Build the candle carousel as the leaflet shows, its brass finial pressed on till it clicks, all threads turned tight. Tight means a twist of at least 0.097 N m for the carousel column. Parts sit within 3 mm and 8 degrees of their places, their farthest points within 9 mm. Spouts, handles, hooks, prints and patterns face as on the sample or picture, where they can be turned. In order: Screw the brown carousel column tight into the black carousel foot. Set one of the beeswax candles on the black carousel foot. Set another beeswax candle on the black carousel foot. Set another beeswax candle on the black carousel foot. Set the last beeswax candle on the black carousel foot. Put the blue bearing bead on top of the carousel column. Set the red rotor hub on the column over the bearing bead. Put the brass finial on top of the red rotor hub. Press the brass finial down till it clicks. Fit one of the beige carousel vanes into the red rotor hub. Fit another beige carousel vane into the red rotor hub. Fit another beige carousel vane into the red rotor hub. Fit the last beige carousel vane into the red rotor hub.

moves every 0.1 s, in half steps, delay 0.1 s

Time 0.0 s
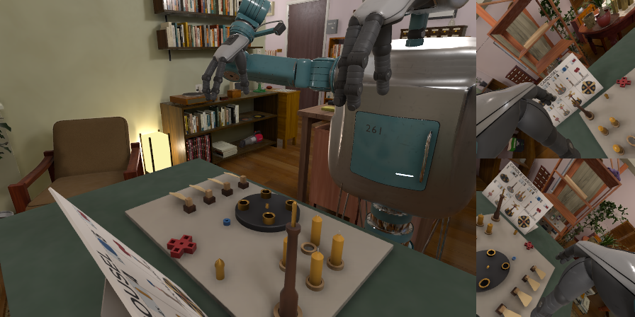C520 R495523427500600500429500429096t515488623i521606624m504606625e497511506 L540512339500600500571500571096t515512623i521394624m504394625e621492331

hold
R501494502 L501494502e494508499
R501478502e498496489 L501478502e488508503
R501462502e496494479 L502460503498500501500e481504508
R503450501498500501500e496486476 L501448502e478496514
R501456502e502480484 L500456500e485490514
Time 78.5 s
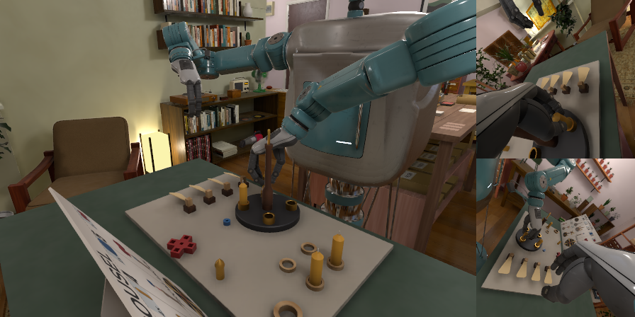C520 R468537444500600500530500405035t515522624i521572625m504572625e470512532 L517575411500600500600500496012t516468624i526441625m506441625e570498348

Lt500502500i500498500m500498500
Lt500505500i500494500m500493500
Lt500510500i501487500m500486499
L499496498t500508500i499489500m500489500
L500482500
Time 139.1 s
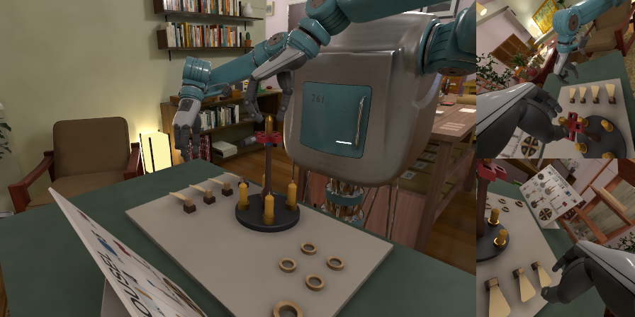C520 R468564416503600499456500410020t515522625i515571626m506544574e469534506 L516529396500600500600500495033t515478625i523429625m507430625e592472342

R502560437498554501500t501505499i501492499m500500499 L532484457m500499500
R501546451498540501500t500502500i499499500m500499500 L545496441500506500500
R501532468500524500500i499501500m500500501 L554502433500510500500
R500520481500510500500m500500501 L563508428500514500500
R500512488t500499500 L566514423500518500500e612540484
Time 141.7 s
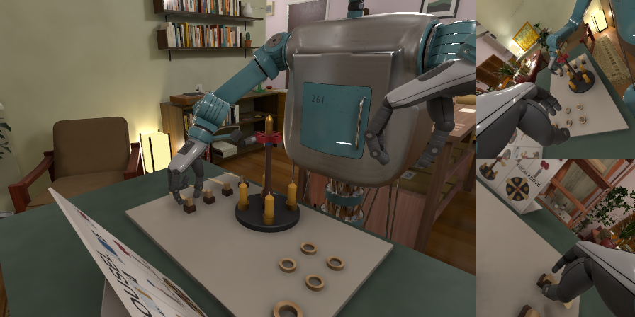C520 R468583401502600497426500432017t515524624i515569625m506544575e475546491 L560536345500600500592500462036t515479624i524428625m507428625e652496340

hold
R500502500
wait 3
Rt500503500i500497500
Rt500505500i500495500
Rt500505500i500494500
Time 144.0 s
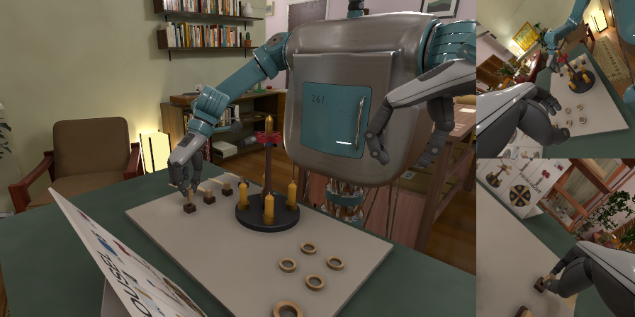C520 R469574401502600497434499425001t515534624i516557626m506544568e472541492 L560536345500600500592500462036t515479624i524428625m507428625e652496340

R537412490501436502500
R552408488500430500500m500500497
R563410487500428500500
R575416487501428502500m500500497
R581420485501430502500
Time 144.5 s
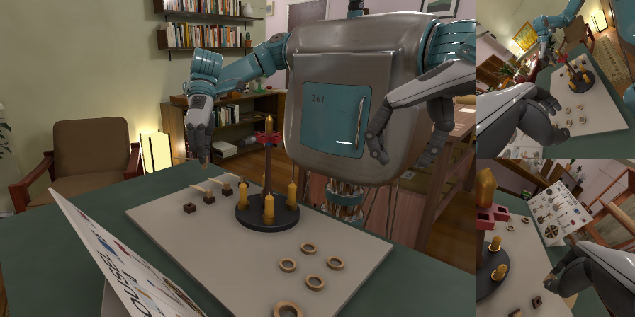C520 R484551398501600499490499400001t515534624i516557626m507544564e467530487 L560536345500600500592500462036t515479624i524428625m507428625e652496340

R586426484502432499500
R588430485502432499500
R589438487500434500500
R588448488500436500500
R567466492500446500500
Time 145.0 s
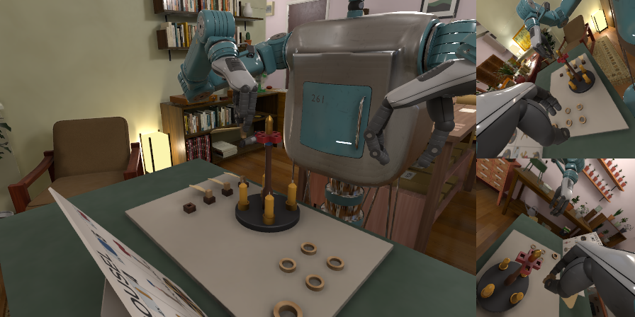C520 R507533394501600500550500414001t515534624i516557626m507544563e468521469 L560536345500600500592500462036t515479624i524428625m507428625e652496340

R542486494500462500500
R519500497500478500500
R506508498500490500500
R500508500
R498506501
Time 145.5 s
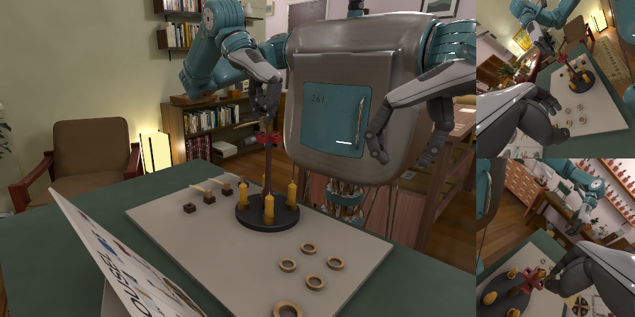C520 R513532393500600500566500425001t515534624i516557626m507544563e470521465 L560536345500600500592500462036t515479624i524428625m507428625e652496340

R498504501
hold
hold
hold
R500504500500502500500
R500506500500506500500
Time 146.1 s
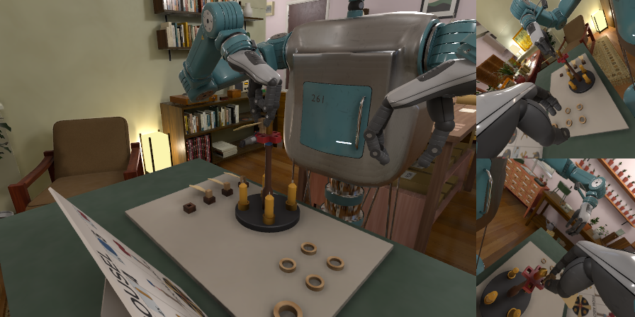C520 R513533393500600500566500425001t515534624i516557626m507544563e470521465 L560536345500600500592500462036t515479624i524428625m507428625e652496340

R500506500
R500506500500504500500
R500510500
R500514500
R500512500
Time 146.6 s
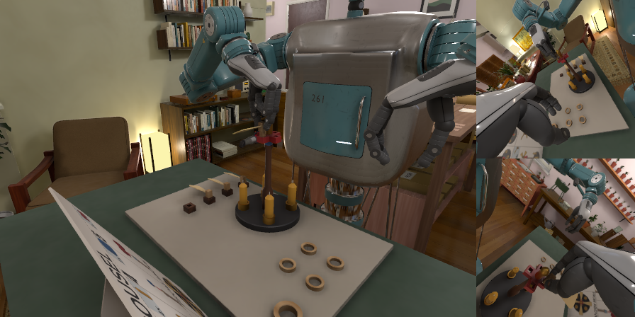C520 R513535393500600500563500423001t515534624i516557626m507544563e470523466 L560536345500600500592500462036t515479624i524428625m507428625e652496340

hold
hold
R500500500
R500494500
R500490500
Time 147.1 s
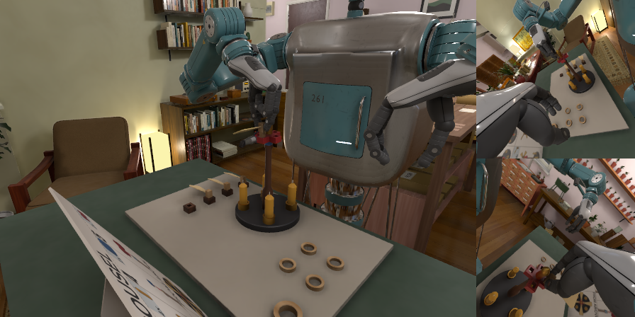C520 R513535393500600500563500423001t515534624i516557625m507544563e470522466 L560536345500600500592500462036t515479624i524428625m507428625e652496340

R500490500
R500492500
R500494500
hold
hold
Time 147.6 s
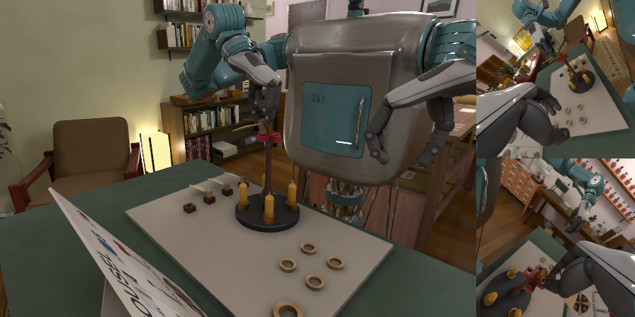C520 R513533393500600500563500423001t515534624i516557625m507544563e470521465 L560536345500600500592500462036t515479624i524428625m507428625e652496340

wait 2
R499500498500502500500
hold
R502502499500502500500
R502508499
R500514500
R498512501
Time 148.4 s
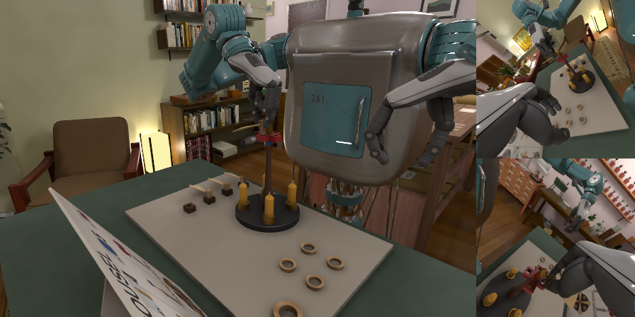C520 R513534393500600500562500422001t515534624i516557625m507544563e470522466 L560536345500600500592500462036t515479624i524428625m507428625e652496340

hold
R500502500
hold
R500504500t502515494i503485494m500501500
R498512501t503521492i504480492
R498520501i504479491
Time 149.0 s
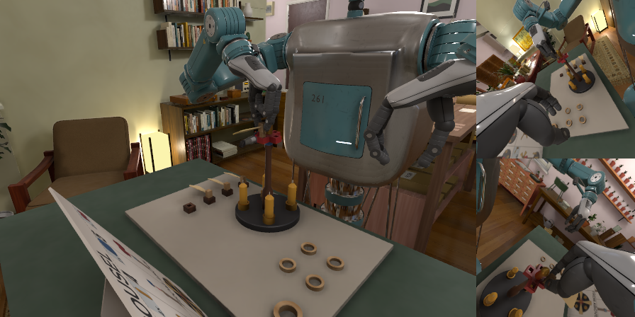C520 R513535393500600500562500422001t515534624i517557625m507545563e470523466 L560536345500600500592500462036t515479624i524428625m507428625e652496340

R497526502
R496530505i498478490
R495524503t505520493i503478491
R496518501
hold
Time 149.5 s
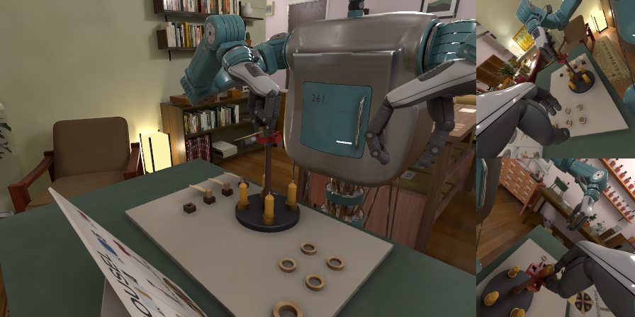C520 R513538393501600500562499422001t514535624i517557626m507545563e470525467 L560536345500600500592500462036t515479624i524428625m507428625e652496340

hold
hold
hold
hold
hold
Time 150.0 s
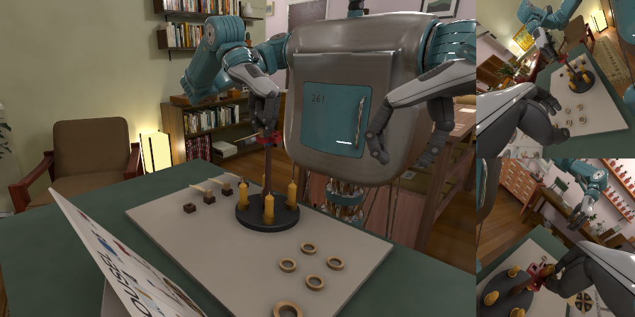C520 R512539393501600500562499422001t514535624i517557626m507545563e470525468 L560536345500600500592500462036t515479624i524428625m507428625e652496340

hold
Rt506521492
hold
hold
hold
hold
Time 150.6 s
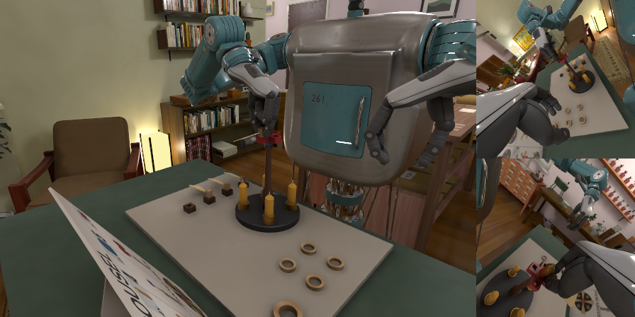C520 R512539393501600500562499422001t515535624i517557626m507545563e470525468 L560536345500600500592500462036t515479624i524428625m507428625e652496340

R498504501t504515495i502485494
R498500501t501504499i500495499
R499500498t500499500i500501500
R499500498t500499500
Rt500499500i500502500
